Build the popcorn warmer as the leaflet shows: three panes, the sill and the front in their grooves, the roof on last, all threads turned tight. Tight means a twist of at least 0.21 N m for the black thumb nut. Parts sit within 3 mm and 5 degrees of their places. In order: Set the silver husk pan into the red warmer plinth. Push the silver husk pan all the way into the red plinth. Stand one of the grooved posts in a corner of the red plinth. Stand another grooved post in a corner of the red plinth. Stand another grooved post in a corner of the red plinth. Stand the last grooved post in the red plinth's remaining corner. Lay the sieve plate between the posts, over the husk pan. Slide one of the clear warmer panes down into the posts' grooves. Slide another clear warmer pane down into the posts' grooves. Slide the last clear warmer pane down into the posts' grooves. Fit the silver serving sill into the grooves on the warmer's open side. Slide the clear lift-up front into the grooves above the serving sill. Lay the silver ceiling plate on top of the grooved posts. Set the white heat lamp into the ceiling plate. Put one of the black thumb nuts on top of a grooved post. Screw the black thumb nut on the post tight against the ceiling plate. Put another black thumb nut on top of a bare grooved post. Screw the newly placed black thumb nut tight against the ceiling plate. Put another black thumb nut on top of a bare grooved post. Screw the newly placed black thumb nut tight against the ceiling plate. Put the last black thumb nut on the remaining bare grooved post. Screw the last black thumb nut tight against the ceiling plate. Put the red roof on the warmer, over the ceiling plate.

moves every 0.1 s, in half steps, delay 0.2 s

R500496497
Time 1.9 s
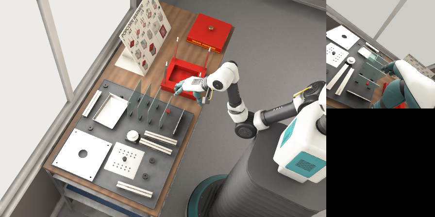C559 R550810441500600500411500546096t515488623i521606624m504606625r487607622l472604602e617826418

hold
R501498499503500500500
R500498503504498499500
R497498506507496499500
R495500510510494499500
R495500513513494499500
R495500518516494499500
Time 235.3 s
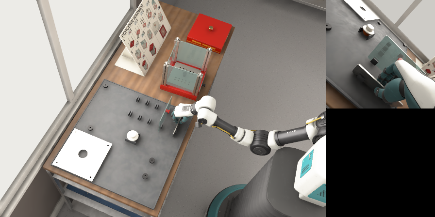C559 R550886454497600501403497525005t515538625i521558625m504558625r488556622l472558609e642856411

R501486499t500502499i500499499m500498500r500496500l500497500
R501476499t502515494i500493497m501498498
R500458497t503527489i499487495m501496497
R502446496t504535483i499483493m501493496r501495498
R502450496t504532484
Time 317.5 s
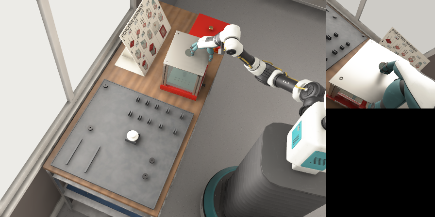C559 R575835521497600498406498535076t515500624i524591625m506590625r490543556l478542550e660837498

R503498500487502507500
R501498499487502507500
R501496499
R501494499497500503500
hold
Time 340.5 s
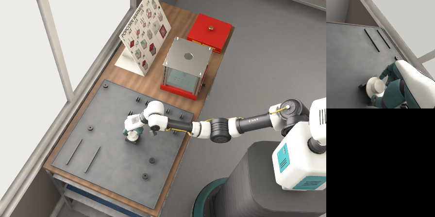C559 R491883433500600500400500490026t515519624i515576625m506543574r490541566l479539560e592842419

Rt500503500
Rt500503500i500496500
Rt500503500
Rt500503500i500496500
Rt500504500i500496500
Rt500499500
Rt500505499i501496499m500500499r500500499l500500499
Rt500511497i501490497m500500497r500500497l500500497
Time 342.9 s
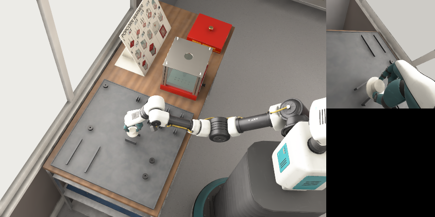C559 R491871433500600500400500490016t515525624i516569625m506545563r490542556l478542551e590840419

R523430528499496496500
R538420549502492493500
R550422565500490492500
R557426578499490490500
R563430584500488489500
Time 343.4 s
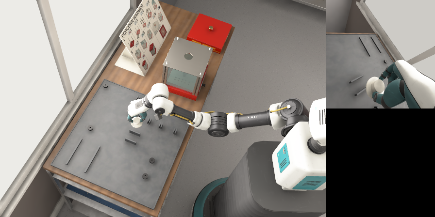C559 R498854443504600500401504486017t516525624i516569625m506545562r489543556l478542551e589837428

R567432588502486490500
R567438588500486492500
R569442591496486493500
R571446593497484494500
R574450596497482497500
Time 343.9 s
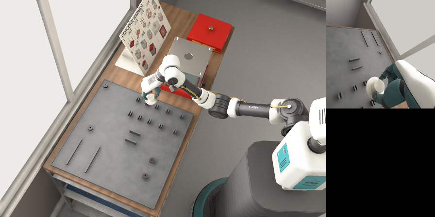C559 R515839466511599501404511474017t516525624i516569625m506545562r489543556l478542551e594831450

R574456596496482498500
R575460597496482498500
R578464600496482501500
R579470601496482504500
R578476600497480506500
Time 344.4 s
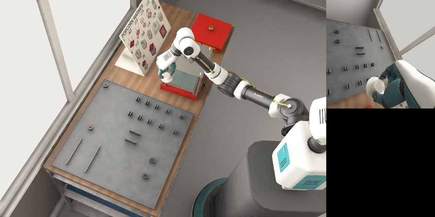C559 R534828492512599500410511458017t516525624i516569625m506545562r489543556l478542551e608820474

R579484599497478508500
R578490597497478511500
R575498591498480510500
R564502577498484510500
R546508555500488508500
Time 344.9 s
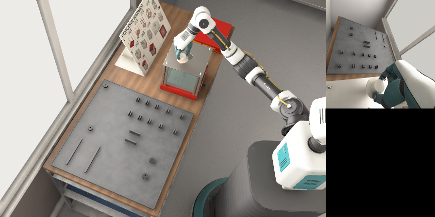C559 R554826519505600499419503442017t516525624i516568625m506545562r489543556l478542551e624808488

R532514533501492504500
R517514515
R507508502500498500500
R504502496
R503498494
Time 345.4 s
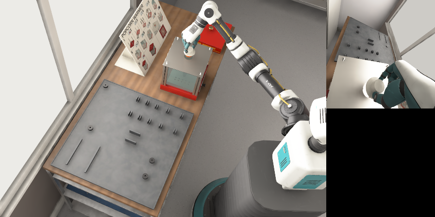C559 R560829528500600499423500436017t516525624i516568625m506545562r489543556l478542551e626805489

hold
hold
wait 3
R504496493
hold
hold
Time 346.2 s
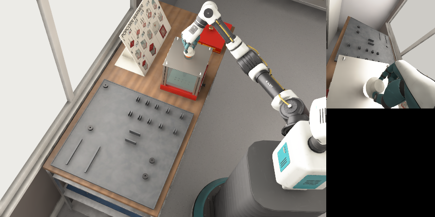C559 R560830528501600499423500436017t516525624i516568625m506545562r489543556l478542551e626806489

R504496496
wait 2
R504500493
R504506493501500501500
R506512495
R507516496
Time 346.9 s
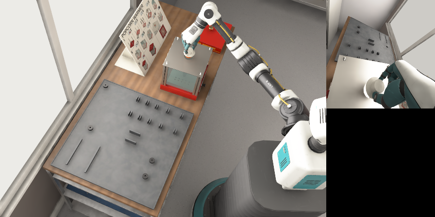C559 R560831527500600499423500436017t516525624i516568625m506545562r489543556l478542551e628806490

R504520496
R504520496
R503516494501502501500
R503510494
hold
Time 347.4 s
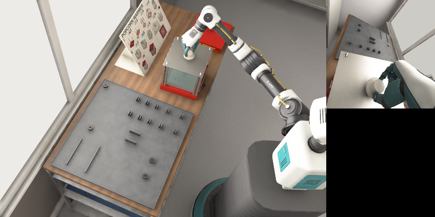C559 R561837527500600499423500437017t516525624i516568625m506545562r489543556l478542551e632808491

hold
hold
R503498497
hold
hold
R503500494t501512497i501488497
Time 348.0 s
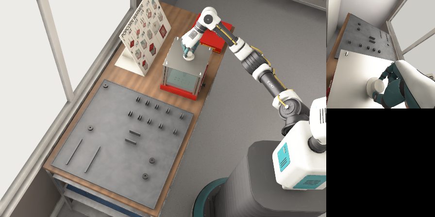C559 R561837527500600500422499437017t516525624i516569625m506545562r489543556l478542551e632808491

Rt500504499i500496499
Rt500499500i500501500
R503500497t500497500i500503500
Rt501495500i501505500
Rt500489500i500510500m500499505r500500503l500499504
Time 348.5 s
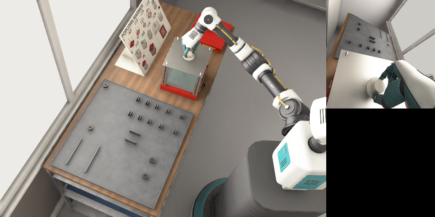C559 R561838527500600500422499437020t515524624i515571625m506545562r489543556l478542551e633808491

Rt500491500i500508500m500498507r500499504l500499503
Rt499495500m500499508r501498507l501498506
Ri500501500m500499507r500499504l501499503
Rm500500505r500501503l500500503
Rr500500502l500500502
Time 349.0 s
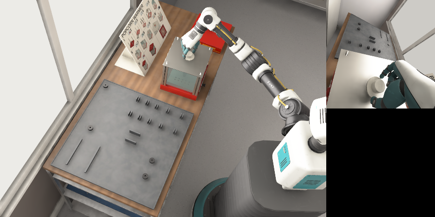C559 R561838527500600500422499437033t515514624i515580625m506544571r490541562l478540556e633808491

Rr500500502
hold
R503494494r500500501l501500501
R503492494r500499501
R503480494
R502468493500498500500r500499501l500499501
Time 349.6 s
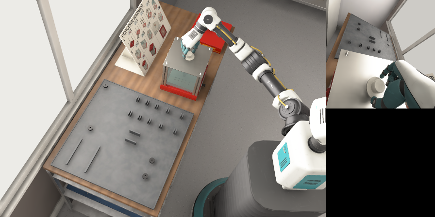C559 R561838527500600500422499437032t515514624i515580625m506544574r490541565l479540559e633808491

R495458477500496500500t500505500i500495500
R489458456500496500500t500502500i500498500
R479470431500492500500t500507500i500494500r500500499l500500499
R472486409500488500500t500499500i500501500r500501500l500501500
R465500390500486500500r500500501
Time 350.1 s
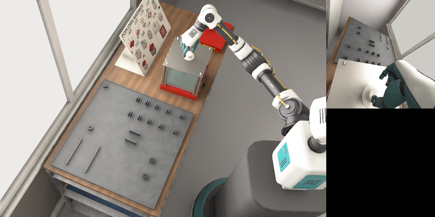C559 R558829519500600500425500434028t515517624i515576625m506544574r490540566l478539559e632807491

R461506380500486500500r500500501
R460512379500486500500l501500500
R458516377499486501500
R458520380499484501500
R460524379499484499500
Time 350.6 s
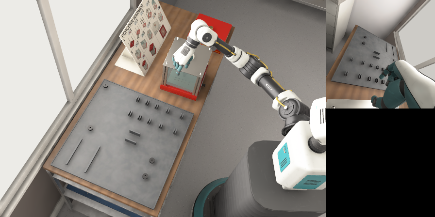C559 R547832489500600500434500425030t515516624i515577625m506544574r490540566l479539559e629817487

R458526377500484500500
R458528380500486500500
R458532380500486500500
R460536381500486500500
R461538383499484501500
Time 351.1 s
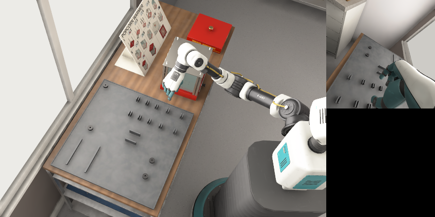C559 R536840458501600500445500417030t515516624i515577625m506544574r490540566l479539559e612834468

R462542384500486500500
R462544387501486501500
R464544389501486501500
R464546389501486501500
R464550389500486500500
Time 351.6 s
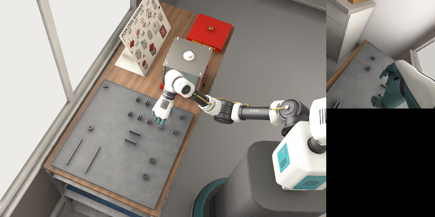C559 R525852428500600500456500410030t515516624i515577625m506544574r490540566l479539559e598845438

R464554391500486500500
R464556394501488501500
R465558393500488503500
R465558396500486503500
R469552406501488501500
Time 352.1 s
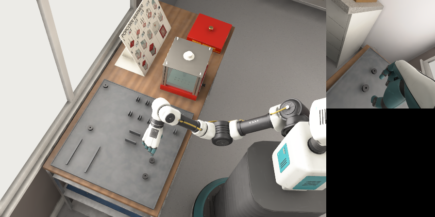C559 R515867400501600500468500405030t515516624i515577625m506544574r490540566l479539559e593844412

R473546419501490501500
R481532441
R488520464499496501500
R495506483
R500500494
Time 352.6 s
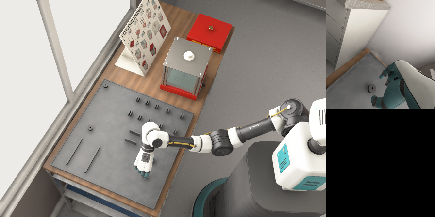C559 R508879382501600500476500403030t515516624i515577625m506544574r490540566l479539559e589837401

hold
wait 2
R501496499
R501496501
R500496503
hold
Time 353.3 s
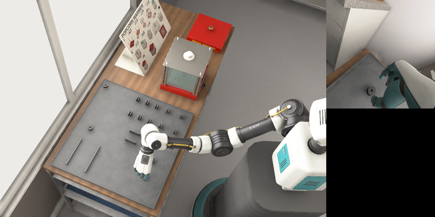C559 R508879381500600500476500403030t515516624i515577625m506544574r490540566l479539559e589837401

hold
hold
R501504499
R500514497501500501500
R499526499
R499536499
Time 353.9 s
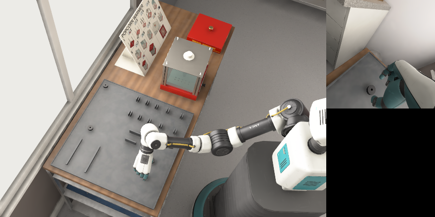C559 R507881382500600500476500403030t515516624i515577625m506544574r490540566l479539559e588837401

R500538500
R501536499501502501500
R503524497
R503514497
R501506499
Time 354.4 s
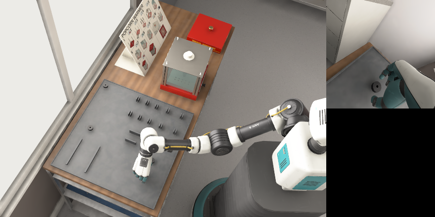C559 R507890382500600501475501403030t515516624i515577625m506544574r490540566l479539559e588837401

hold
hold
Rt500505500i500496500
hold
Rt500505500i500496500
Rt500504500i500496500
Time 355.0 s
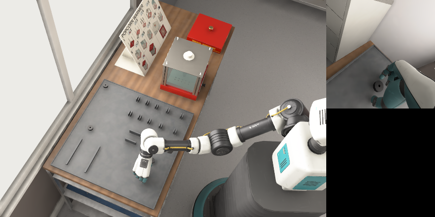C559 R507891382500600501475501403027t515518624i515576625m506544574r490540566l479539559e588837402

R503496497t500504500i500496500
Ri500496500
Rt500504500i500496500
Rt500504500i500496500
Rt500504500i500496500
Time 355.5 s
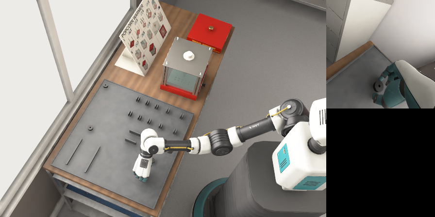C559 R507891382500600501475501403018t515524624i516570625m506544574r490540566l479539559e588837401

Rt500504500i500496500
Rt500501500i500499500
Rt500506498i500494498m500500499r500500499l500500499
Rt501511497i501489497m500500497r500500497l500500497
Rt501514496i502486496
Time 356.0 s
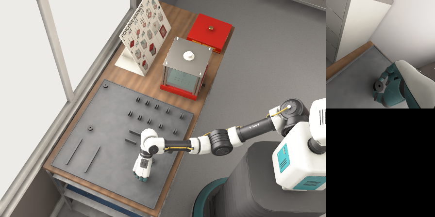C559 R507891382500600501475500403014t515527625i515567626m506544574r490540566l479539559e588837401

R503494500m500500497r500500497
R503488500m500500497r500500497l501501498
R503478497m500500497l501501498
R503464497m500500497r500500497l501501498
R503454497m500500497r500500497l500500498
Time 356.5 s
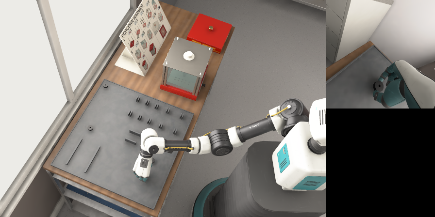C559 R507890382499600501475501403011t516529624i516566625m506544569r490540562l479540556e589837401

R501458499
R501470499m500500497r500501497l500500498
R501482499
hold
Rm500501498r500501499l500501499
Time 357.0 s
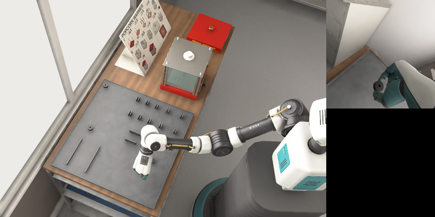C559 R507882382499600501475501403011t516529624i516566625m506544565r490540558l479540553e588837401

hold
hold
R504492510500502500500r499501499l500501499
R508484526500506500500
R513474554500512500500
R518466577500516500500
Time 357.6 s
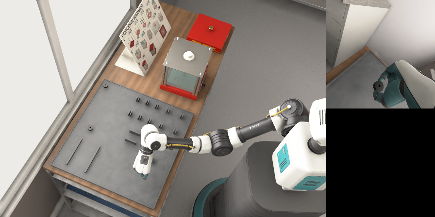C559 R507881383500600501474500403012t516529624i516566625m506545563r490542556l478542551e589838402

R520456597500520500500
R522452608499524499500
R523448615499526499500
R524450612500524500500
R524448612500524500500
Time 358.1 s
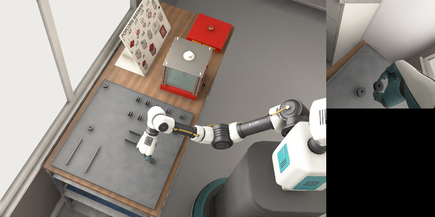C559 R512871407499600500457500410012t516529624i516566625m506545563r490542556l478542551e594845418

R522448614500524500500
R523448615500524500500
R523448615501524499500
R523448615500526500500
R523446615500526500500
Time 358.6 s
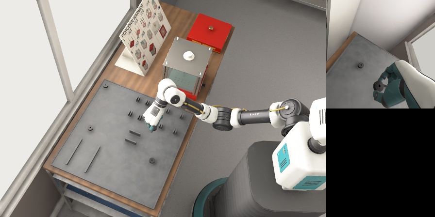C559 R517858437499600500439500421012t516529624i516566625m506545563r490542556l478542551e600843443

R524448612500524500500
R521448612500524500500
R523448615500526500500
R524448612500526500500
R523446615501526501500
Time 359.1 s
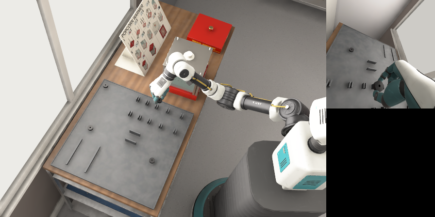C559 R523845468500600500422500437012t516529624i516566625m506545563r490542556l478542551e607833465

R525448614501524501500
R524448612500524500500
R522450608500524500500
R520462594501520501500
R518476574503516500500
